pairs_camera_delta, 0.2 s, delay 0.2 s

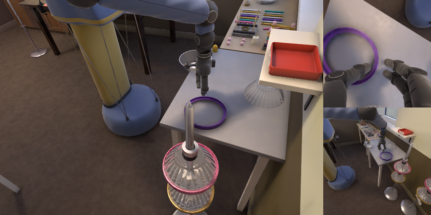R 199 -94 1014, 11 69 71, 0 -72 70, 30, tips 0 -27 177, 15 26 178, -15 25 179. Base. Camera 1500, -10 -69 -71

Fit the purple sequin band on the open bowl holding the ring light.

position x=+2 y=+23 z=+23 grip=+1 thumb thumb_x=+0 thumb_y=+0 thumb_z=+0 index index_x=+0 index_y=+1 index_z=+0 middle middle_x=+0 middle_y=+0 middle_z=+0
